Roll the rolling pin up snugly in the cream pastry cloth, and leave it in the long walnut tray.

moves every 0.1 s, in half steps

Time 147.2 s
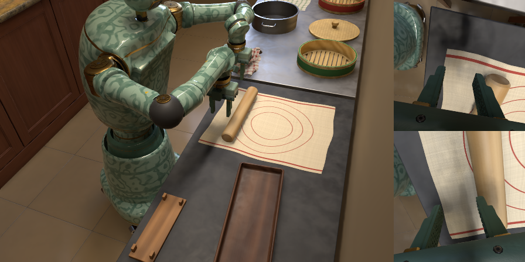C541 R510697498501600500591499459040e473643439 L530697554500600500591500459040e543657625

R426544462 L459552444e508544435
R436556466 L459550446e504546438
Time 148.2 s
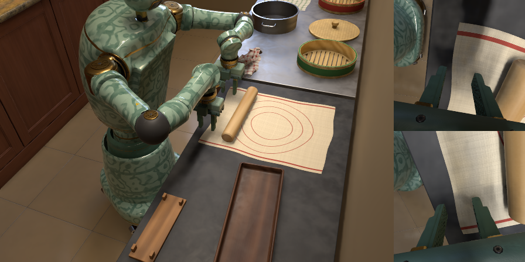C541 R500707492500600500591500459035e464650431 L523708545500600500591500459035e543665613

R510532495 L504532498
R508528496 L502528500
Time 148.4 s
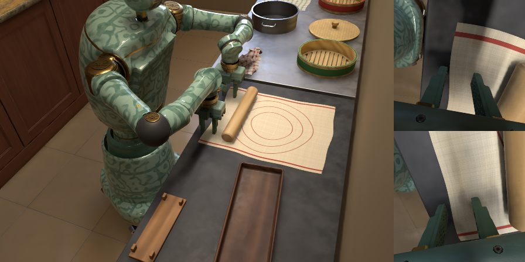C541 R501710492500600500591500459035e464652431 L524711545500600500591500459035e543668613

R504518498 L500516500
hold
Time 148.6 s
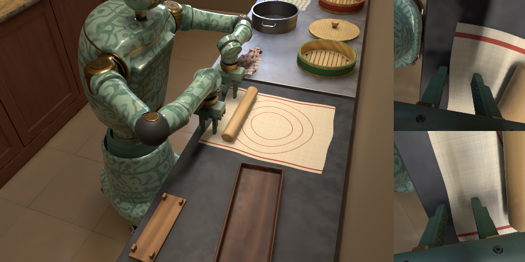C541 R501710492501600500591499459035e464652431 L524711545501600499591499459035e542669613

hold
R504514498500500502492 L504510498502500502491
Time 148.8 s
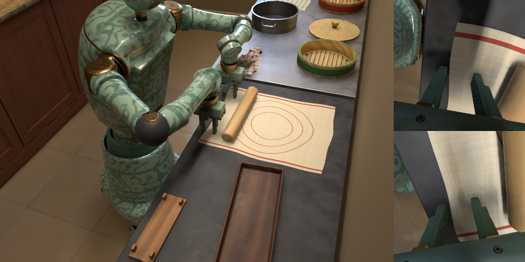C541 R501710492501600500591499459033e464652431 L524711545501600499591499459035e543669613

R508512496500500502483 L506510498502500502482
R508510496 L508508498
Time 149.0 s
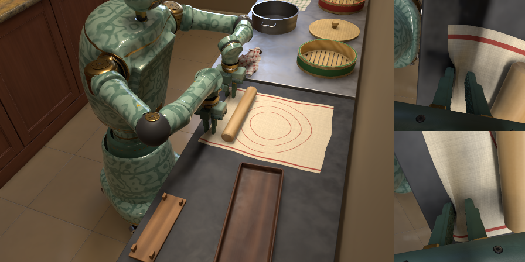C541 R502710491501600500591499459017e464652431 L525711544501600500591499459017e543669613

R508510496500500502491 L508508498500500502491
R510508493500500502500 L510506495
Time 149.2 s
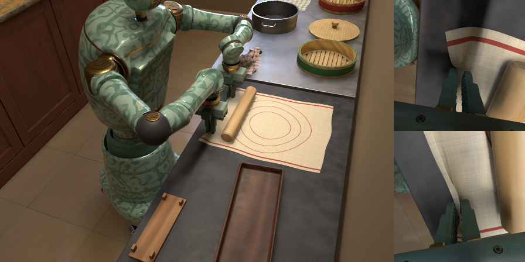C541 R503710491501600500591499459008e464652431 L525711544501600499591499459008e543669613

R510506495 L510506497
R510506495 L512506495
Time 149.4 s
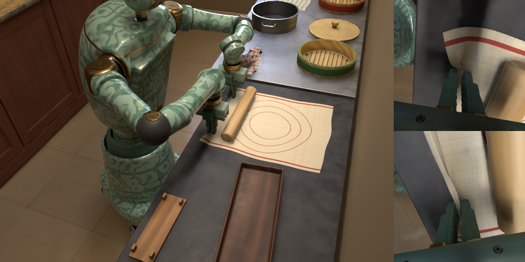C541 R504710491500600500591500459007e465652431 L526711544500600500591500459008e543669613

R508504496 L510504495
R506504496500500500495 L506504498
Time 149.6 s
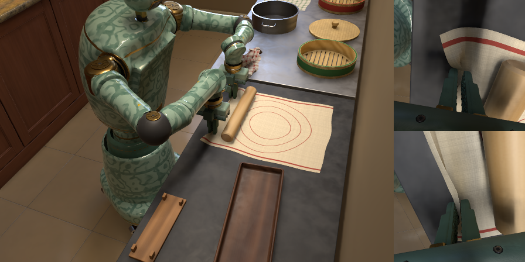C541 R505710490500600500591500459002e465652431 L527711543500600500591500459007e543669613

R504502498 L504502500
L502502500500500500495
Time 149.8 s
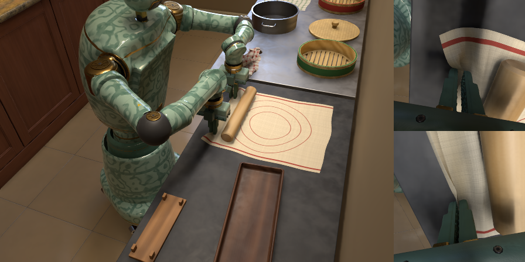C541 R505710490500600500591500459002e465652431 L527711543500600500591500459007e543669613

hold
hold
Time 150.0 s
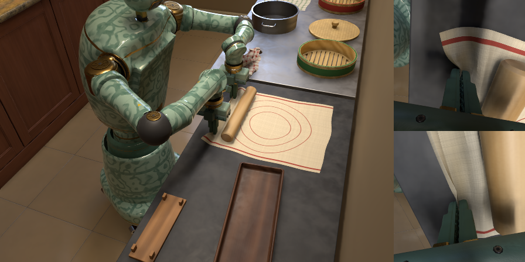C541 R505710490500600500591500459002e465651431 L527711543500600500591500459002e543669612

hold
hold
R510480495 L510482497
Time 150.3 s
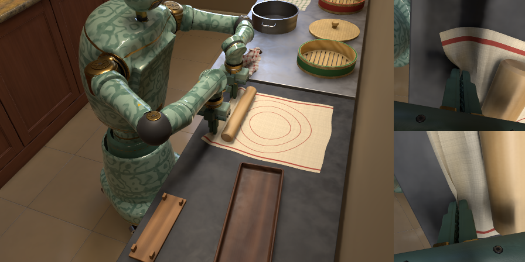C541 R505710490500600500591500459002e465651431 L528711543500600500591500459002e543669612

R521460489 L523460491
R531452486 L531450486e507468488
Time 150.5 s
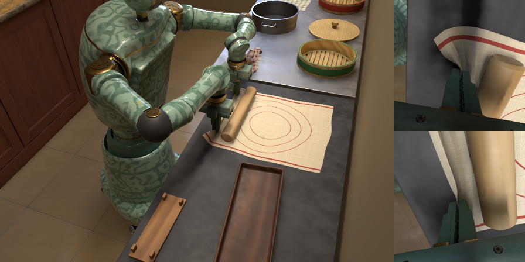C541 R508707489500600500591500459002e465649432 L530707542500600500591500459002e544666612

R533456484 L533454484e505474486
R539462484 L539462484
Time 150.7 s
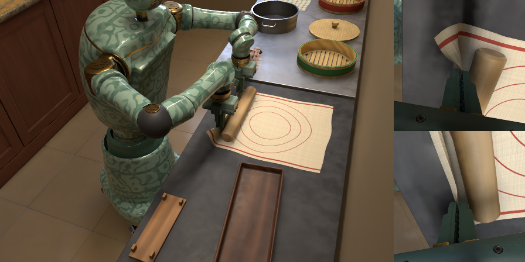C541 R511702487500600500591500459002e466646432 L533702540500600500591500459002e544663610

R543466481 L545468481
R547478479 L547480479
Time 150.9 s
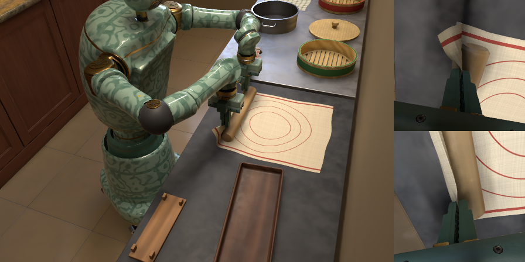C541 R517698485500600500591500459002e467643433 L540698538500600500591500459002e545660609

R549486477 L549488477
R549498477 L549496479
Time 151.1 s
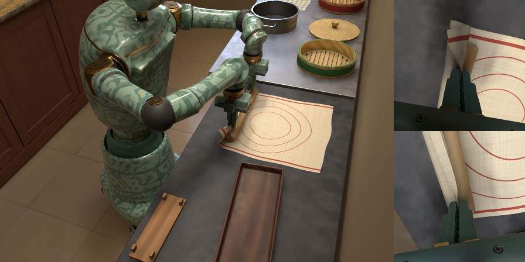C541 R522697482500600500591500459002e468642435 L545698535500600500591500459002e545659606

R547504479 L547502479
R541508484 L541510482
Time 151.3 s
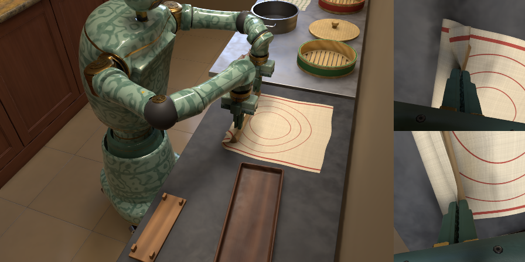C541 R527698480500600500591500459002e470642436 L550698533500600500591500459002e545660604

R533510486500500500524 L533512486500500500524e497520480
R525508489 L525508489
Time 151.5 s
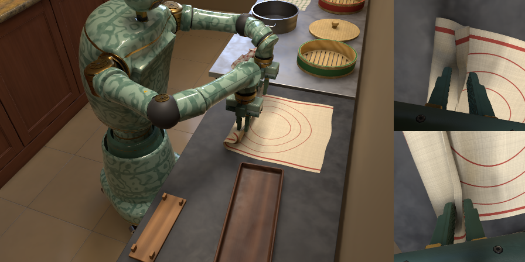C541 R531699479499600500591501459026e472642438 L553699532499600500591501459026e544661602

R521498489500500498500 L521498491500500498500
R516474493498500492500 L514474493498500492500
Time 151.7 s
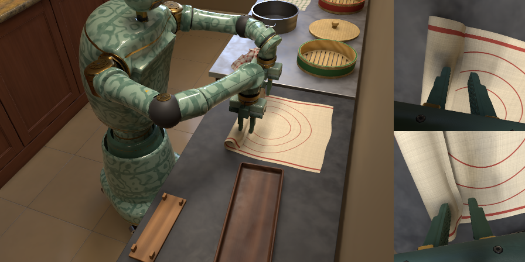C541 R533699478499600500591500459026e473642439 L555699531499600500591501459026e544662600

R504452502495500486490 L502452496493500486490
R469462522491500481500 L464462508491500479500
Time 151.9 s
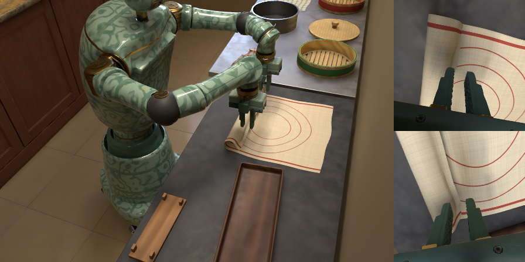C541 R533693478506600498591494459016e472640438 L555693530506600497591493459016e545659600

R438486540487500475493e470502474 L429486518489500475500
R423510547489500475500 L411510527489500475500
